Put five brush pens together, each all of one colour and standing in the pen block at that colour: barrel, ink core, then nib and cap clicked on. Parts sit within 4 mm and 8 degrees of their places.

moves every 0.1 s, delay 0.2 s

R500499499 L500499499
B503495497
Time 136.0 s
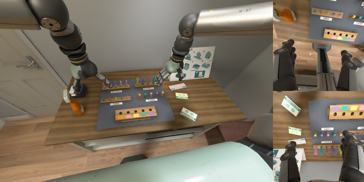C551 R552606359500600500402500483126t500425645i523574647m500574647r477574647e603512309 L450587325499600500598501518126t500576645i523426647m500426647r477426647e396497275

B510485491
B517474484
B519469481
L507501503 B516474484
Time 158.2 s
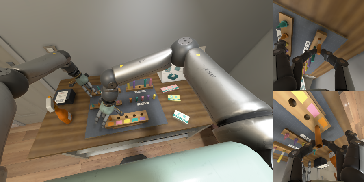C551 R456639319474597505458494409013t500485644i523579644m500516646r477579644e543545330 L411649378525596509450505587006t500514644i523410639m500490646r477410639e400554299

Li500507504r500507504
hold
R502503499t500505498m500492497
R502510499t500501500m500499500
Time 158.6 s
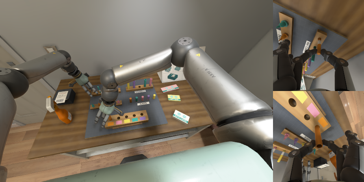C551 R456639319474597505458494409013t500485644i523579644m500516646r477579644e543545330 L411649378525596509450505586006t500514644i523418643m500490646r477418643e400553299

R501513499t500499500m500501500 L501494498
R501512499 L501487498
R502508499t500499500m500500499 L502476497
Rt500499500m500501500 L503465496
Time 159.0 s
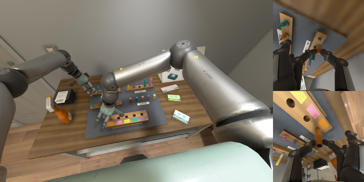C551 R456644319474597505458494409016t500483645i523579644m500518647r477579644e542548330 L411646378525596509450505587006t500514644i523420644m500490646r477420644e399552298

R501500498t500494500i500502499m500505500r500502499 L506461491
Rt500489500i500512494m500510500r500512494 L512464484e486476489
R501496499t500491500i500514492m500507500r500514492 L518472476
R501488499i500513492r500513492 L525480467499500500500
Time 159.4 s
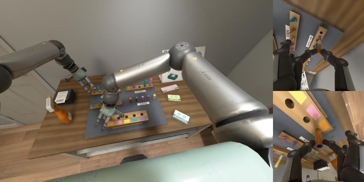C551 R456645319474597505458494409025t500479645i523582643m500522646r477582643e542549330 L413631375525596509450504587006t500514644i523420644m500490646r477420644e393542294

R503481501i500513491r500513491 L530486460
R506476505500499500500i500510492r500510492 L533489457
R514478513500498500500t500499500 L535489456
R524485523500497500500i500503497r500503497 L535490456499501500500
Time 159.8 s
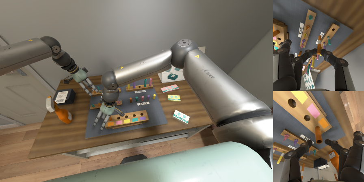C551 R457638320474597505458494409035t500473645i523599632m500526646r477599632e544545330 L425625359525596509450504586006t500514644i523420644m500490646r477420644e381539284

R532492532500497500500i500502498r500502498e533490502 L536490456
R536497537501496500500 L536491456
R536499538501496500500 L534490456e494496492
R536499537500497500500 L533491455e497495495
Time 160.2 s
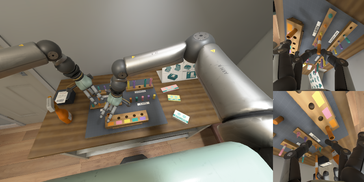C551 R467634331474597504462494408035t500473645i523602629m500526646r477602629e554541331 L437621343524597509450504587006t500514644i523420644m500490646r477420644e377539279

R536499537501497500500 L532491457
R536499537501496500500 L530493461
R536499538501496500500 L525496468
R536499538501497500500 L517500478
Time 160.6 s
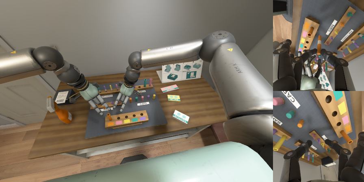C551 R482635347474596504467495406035t500473645i523602629m500526646r477602629e568540330 L450618325524597509450504587006t500514644i523420644m500490646r477420644e374537276

R536499538500497500500 L510502488
R535499537500496499500
R535499537501496499500
R535500537501497500500e503498499
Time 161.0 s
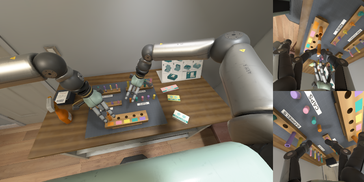C551 R497634364474596502472495404035t500473645i523602629m500526646r477602629e578540329 L457618317524597509450505587006t500514644i523420644m500490646r477420644e375538277

R535499537501497500500e499498500 L500499498
R536499537501496500500e496500501
R536499537501496500500e492501502
R536499537501497499500
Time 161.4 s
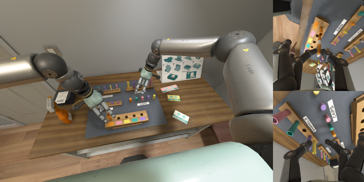C551 R512634381474596502478496403035t500473645i523602629m500526646r477602629e581539328 L457618317525597509451505587006t500514644i523420644m500490646r477420644e375538277

R533501535501497499500
R529506530501497500500
R521509522501498500500
R513511512
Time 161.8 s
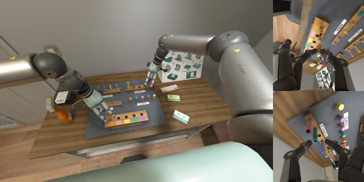C551 R527635397474597501483496401035t500473645i523602629m500526646r477602629e576539329 L457618317525597509451505587006t500514644i523420644m500490646r477420644e375537277

R505509504
R502504500
hold
Li500502500m500514494r500502500
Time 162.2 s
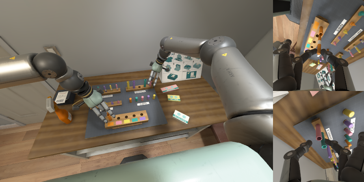C551 R531639402474596501485497401035t500473645i523602629m500526646r477602629e572544330 L457618317525597509451505587006t500514644i523420644m500490646r477420644e375537276

hold
hold
hold
R500499497 L499500500
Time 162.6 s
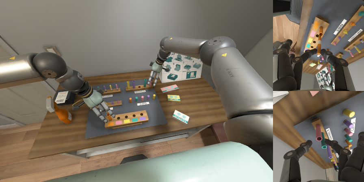C551 R531639402474597501484497401035t500473645i523602629m500526646r477602629e572544330 L457618317525597509451505587006t500514644i523422645m500490646r477422645e375537276

hold
R500499497
hold
hold
R500505498t500502500m500499500 L498501499501500499500
